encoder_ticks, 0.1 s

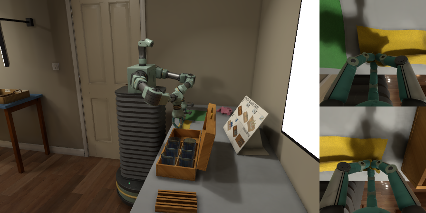R joints 78 60 -99 131 -141 93 -13, 378 -269 37, 11 0 -99, -50 -86 -6, 5, tips 0 -16 143, 5 -1 146, -11 1 144. L joints 81 3 -101 108 -139 100 17, 380 -67 38, 11 0 -99, 49 -87 6, 4, tips 0 15 143, 7 2 144, -7 -1 144. Torso joints 377. Base. Camera 572 -1774 670, -21 93 -29, 98 22 -1
2936,2735,922,3539,441,3103,1896,5,0,-16,143,5,-1,146,-11,1,144,2975,2081,894,3279,465,3189,2238,4,0,15,143,7,2,144,-7,-1,144,377,0,0,2048

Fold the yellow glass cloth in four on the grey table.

2907,2752,907,3592,354,3095,1951,24,0,4,131,-28,-16,115,22,-12,118,2970,2066,861,3321,402,3202,2302,23,0,-4,132,-24,14,118,23,13,117,377,0,0,2048
